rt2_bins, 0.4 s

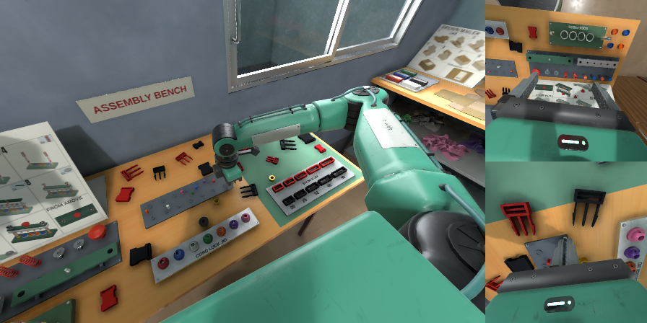R 496 -151 24, -1 0 -100, -100 -5 1, 4. L 386 401 286, -1 0 -100, 0 100 0, 110. Base. Camera 126 -32 567, 61 -28 -74, -42 -91 0

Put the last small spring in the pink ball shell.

0 128 128 136 128 128 128 241 128 128 128 128 128 128 0 128 128 128
